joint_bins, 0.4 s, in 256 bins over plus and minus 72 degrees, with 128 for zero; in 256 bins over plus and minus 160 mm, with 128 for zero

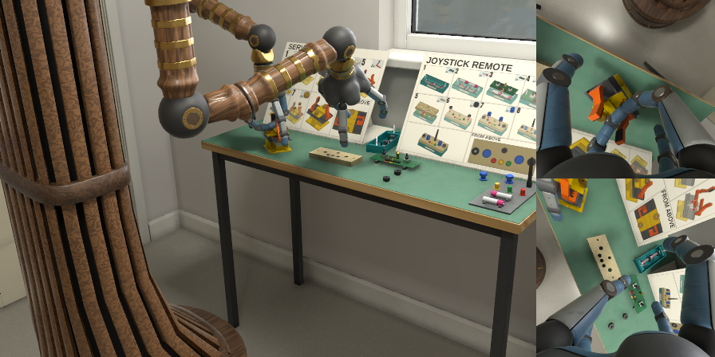R joints 20 -6 -6 115 27 -83 44, 615 -232 153, 51 36 -79, 57 -82 0, 75, tips 0 0 179, 95 1 179, 0 95 179, -94 0 179. L joints 29 66 -118 94 61 -67 64, 565 47 61, 0 0 -100, -97 24 0, 0, tips 0 7 159, 105 0 180, -1 -8 159, -105 0 181. Torso joints 490. Base. Camera -637 -1315 629, 61 70 -37, 74 -67 -6

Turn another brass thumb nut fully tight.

128 128 128 128 128 128 128 97 128 128 128 128 128 128 128 128 128 128 128 128 127 129 126 126 130 132 113 0 128 115 119 138 128 124 129 146 112 118 128 124 128 128 128 128
